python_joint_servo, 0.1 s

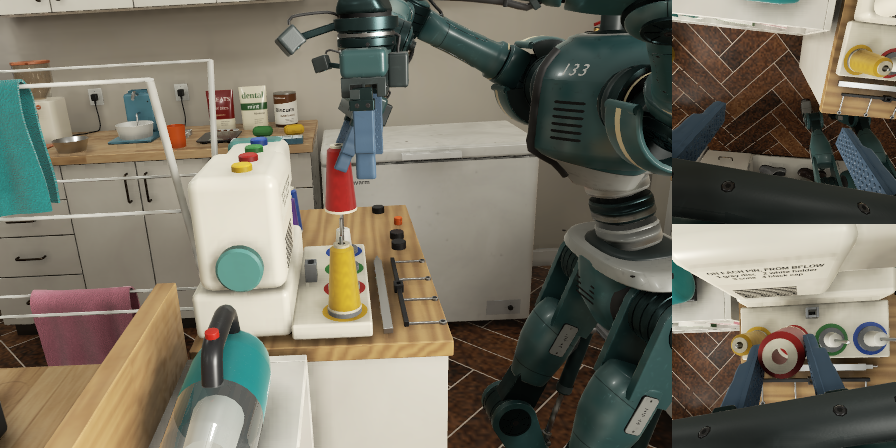R joints 119 8 -104 89 -85 75 78, 504 34 260, 42 2 -91, 4 -100 -1, 38. L joints 133 43 -121 78 -61 97 -167, 501 306 328, 0 0 -100, -26 -96 0, 110. Torso joints 439. Base. Camera 618 960 480, -10 -94 -33, -99 13 -5
right.servo_j([2.080, 0.144, -1.819, 1.555, -1.486, 1.315, 1.359])
right.gripper.move(0.038)
left.servo_j([2.320, 0.751, -2.115, 1.353, -1.065, 1.701, -2.922])
left.gripper.move(0.110)
torso.move(0.439)
base.move(0.000, 0.000, 0.000)

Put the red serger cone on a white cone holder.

right.servo_j([2.034, 0.141, -1.856, 1.583, -1.539, 1.269, 1.405])
right.gripper.move(0.034)
